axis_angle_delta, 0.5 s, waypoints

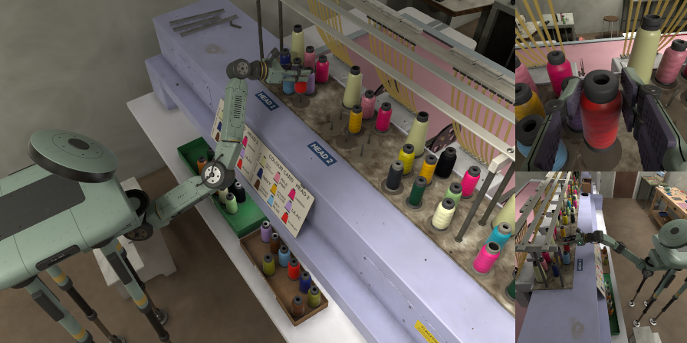R 958 10 601, 93 -19 -32, -20 -98 0, 42. Base. Camera 185 -1057 1561, 31 59 -75, 85 -53 -7

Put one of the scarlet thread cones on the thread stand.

position: 0.1 -0.2 -4.9; rotation: 0.23 0.93 0.29 0.2; gripper: 2.0
base: 0.0 0.0 0.0
